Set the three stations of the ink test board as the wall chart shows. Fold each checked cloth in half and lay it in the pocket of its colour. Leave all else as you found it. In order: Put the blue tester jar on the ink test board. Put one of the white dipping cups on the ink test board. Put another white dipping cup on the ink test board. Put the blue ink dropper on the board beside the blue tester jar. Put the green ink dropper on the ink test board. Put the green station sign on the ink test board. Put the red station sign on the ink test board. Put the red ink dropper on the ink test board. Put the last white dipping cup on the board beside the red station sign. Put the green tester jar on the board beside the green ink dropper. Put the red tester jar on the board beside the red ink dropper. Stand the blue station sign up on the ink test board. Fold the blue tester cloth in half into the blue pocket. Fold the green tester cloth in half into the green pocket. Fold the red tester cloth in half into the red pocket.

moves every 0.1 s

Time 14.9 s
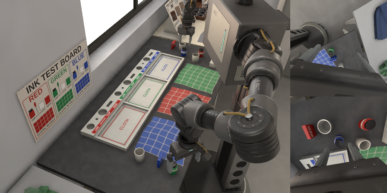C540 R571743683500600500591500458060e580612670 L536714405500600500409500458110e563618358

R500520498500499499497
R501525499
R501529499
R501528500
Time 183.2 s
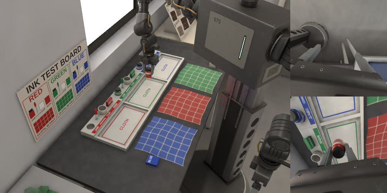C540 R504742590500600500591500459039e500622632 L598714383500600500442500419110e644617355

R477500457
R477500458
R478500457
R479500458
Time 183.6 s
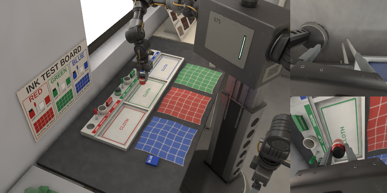C540 R496742575500600500591500459039e496638627 L598714384500600500442500419110e644617355

R479501458
R479501457
R480500457e479529463
R481500456e475519460
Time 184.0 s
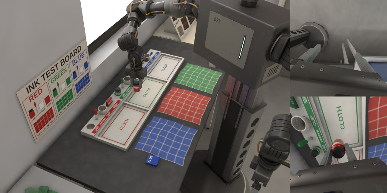C540 R487742557500600500591500459039e490653615 L598714383500600500442500419110e644617355

R480500457e474512458
R481501457e475508458
R481500457e475504457
R481500457e476499456
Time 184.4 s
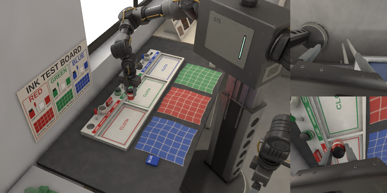C540 R479742539500600501591500459039e480657599 L598714383500600500442500419110e644617355

R481500457e478496456
R481500457e480493456
R481500457e481491455
R480500456e483489454
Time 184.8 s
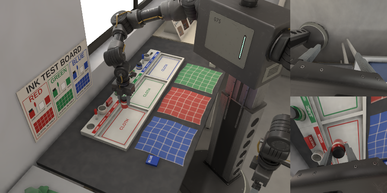C540 R471743523500600501591500459039e471655581 L598714383500600500442500419110e644617355

R481500456e485487454
R480500457e488487453
R479500458e492490456
R477500458e496495457
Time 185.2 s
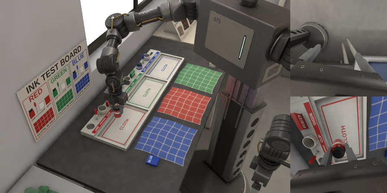C540 R463743506500600501591500459039e466650563 L598714383500600500442500419110e644617355

R475500461e499498459
R471500465e501499461
R465501473e502497465
R460501483
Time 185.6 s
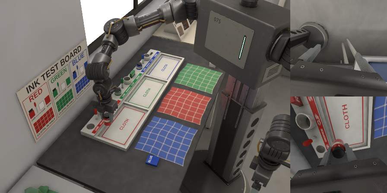C540 R451743493501600501591500459039e466649546 L598714383500600500442500419110e644617355

R456502497
R455502507
R459505513
R466507513
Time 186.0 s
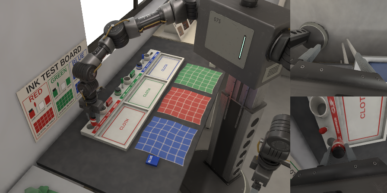C540 R434745495501600500591500459039e467648538 L598714383500600500442500419110e644617355

R477511510
R487513506
R495512503
R498508501
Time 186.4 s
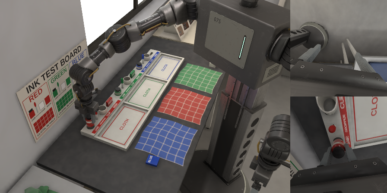C540 R429749498500600500591500459039e469651533 L598714383500600500442500419110e644617355

hold
R501502500
R500500500500501500500
R500500500
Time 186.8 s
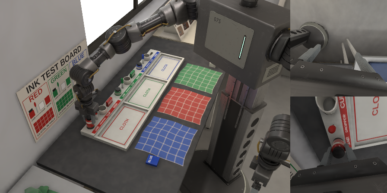C540 R429750497500600500591500458039e470652532 L598714383500600500442500419110e644617355

hold
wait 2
R500501501
R500502500
R500503500
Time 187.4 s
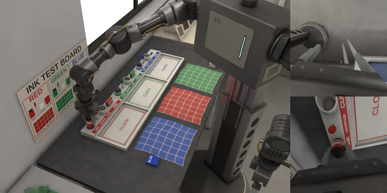C540 R429751498500600501591500458039e470652532 L598714383500600500442500419110e644617355

R500504500
R499504500
R500505500
R500505500
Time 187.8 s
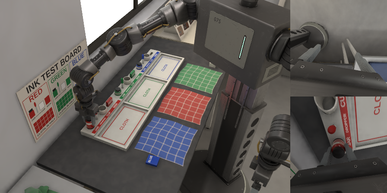C540 R429753497500600500591500458039e471654530 L598714383500600500442500419110e644617355

R500505500
R500504500
R500505500
R500505500
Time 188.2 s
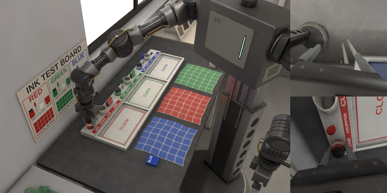C540 R429755498500600501591500458039e472655528 L598714383500600500442500419110e644617355

R500505500
R500505500
R500505500
R500505500
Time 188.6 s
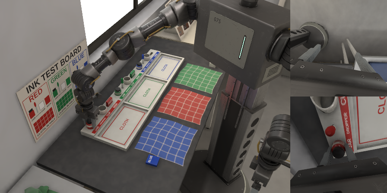C540 R429757497500600500591500458039e474657525 L598714383500600500442500419110e644617355

R500505500
R500505500
R500504500
R500503500
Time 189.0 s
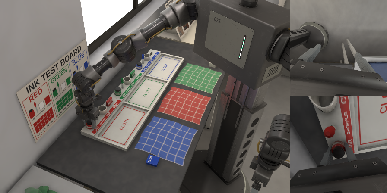C540 R429759497500600501591500458039e476659522 L598714383500600500442500419110e644617355

R500499500
hold
hold
hold
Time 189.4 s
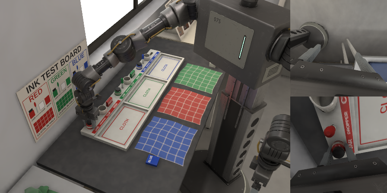C540 R429759497500600500591500458039e476658523 L598714383500600500442500419110e644617355

hold
hold
R500500500500500500519
hold
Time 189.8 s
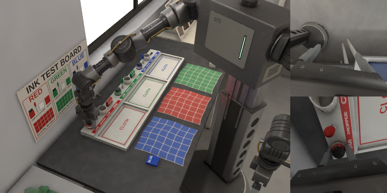C540 R429758497500600501591500458039e476659523 L598714383500600500442500419110e644617355

hold
hold
hold
hold
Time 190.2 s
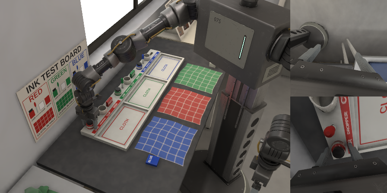C540 R429758497500600500591500458058e476659522 L598714383500600500442500419110e644617355

R501496501
R501485501
R500472500
R499464500
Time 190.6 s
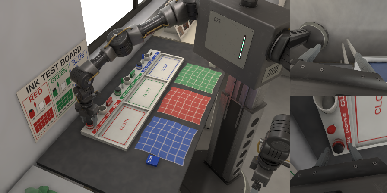C540 R429751497500600501591500458058e471654530 L598714383500600500442500419110e644617355

R500467501
R500480501
hold
hold
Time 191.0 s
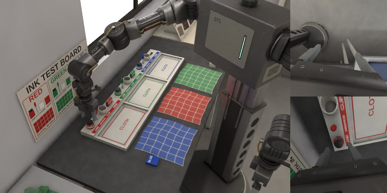C540 R429744498500600500591500458058e468649536 L598714383500600500442500419110e644617355

hold
R505499497
R510498494500500500503
R515496491
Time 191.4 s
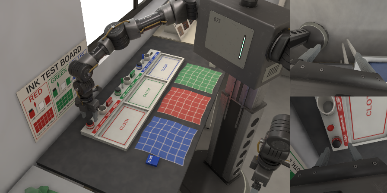C540 R431744496500600501591500458059e468649536 L598714383500600500442500419110e644617355

R520496488499499500500
R524495485498496499500
R527495483497493499500
R528495482495488498500
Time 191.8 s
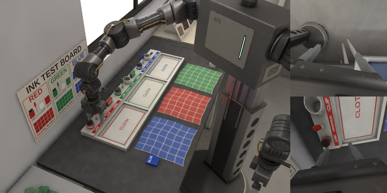C540 R441742490501600498593499464061e467649539 L598714383500600500442500419110e644617355

R529496482494484497500
R529497482493482496503e498498506
R529498481492481496500
R529499481492481496500
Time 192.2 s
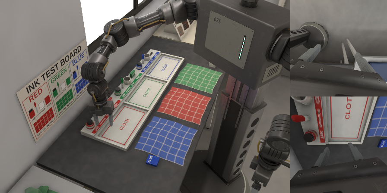C540 R452741483507599489599492489064e467649542 L598714383500600500442500419110e644617355

R529499481492481496505
R530501481492481497500
R530502481492481497500
R530503482493481497500
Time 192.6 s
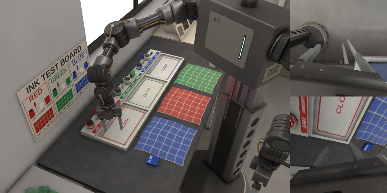C540 R464742475515597482598488516066e467651543 L598714383500600500442500419110e644617355

R528502482493481497500
R529502481492481496500
R530503481492481496503
R530503482492481496500
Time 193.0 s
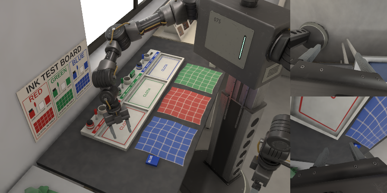C540 R475743468525594477590487542069e469653539 L598714383500600500442500419110e644617355

R530503483493481497500
R529502482492482497500
R529503482492482497500
R529503482492481497500
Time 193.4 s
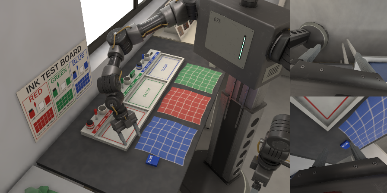C540 R487744460535590475576489564069e471656534 L598714383500600500442500419110e644617355

R529503483493481497500e507501479
R530504483493481497500
R529505483493482497500
R529507484492482496500
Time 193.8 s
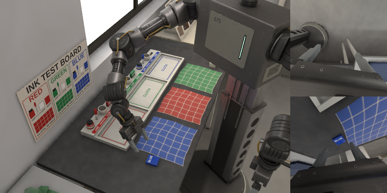C540 R497745454544587476559493581069e474657526 L598714383500600500442500419110e644617355

R526509485493482496500
R522512488493483497500
R518515490494485498500
R511515495496490499500
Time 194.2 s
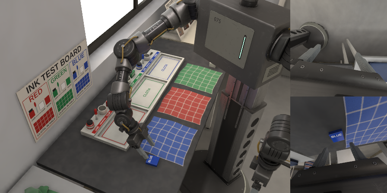C540 R506751449553582480536499593069e479660516 L598714383500600500442500419110e644617355

R505513498498495499500
R500509500
R499506500
R500503500
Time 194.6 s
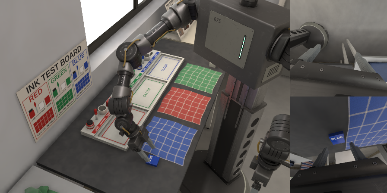C540 R507754449554582480534500594069e482662513 L598714383500600500442500419110e644617355

hold
hold
R500500500
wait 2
R500501500500500500495
R500504500
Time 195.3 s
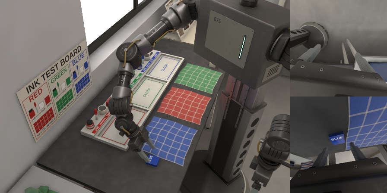C540 R507754449554582480534500594069e482662513 L598714383500600500442500419110e644617355

R500506500
R500506501
R500506501
R500506501
